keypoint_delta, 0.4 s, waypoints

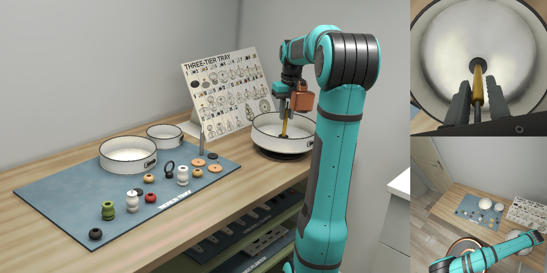R 309 614 1466, 0 100 0, 97 0 24, 22. Camera 1497, 2 43 90, 100 -4 0

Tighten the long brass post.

R500500500523499472476500529
